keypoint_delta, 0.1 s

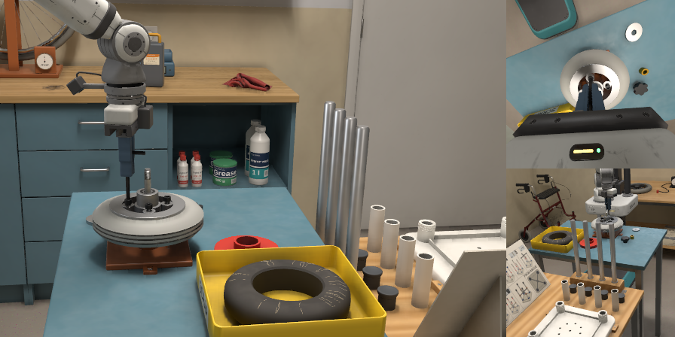R -209 372 1148, 1 100 0, 6 -1 100, 5. Base. Camera 534, 1 30 95, 100 -4 0

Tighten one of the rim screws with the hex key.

R501500500489500509508500491
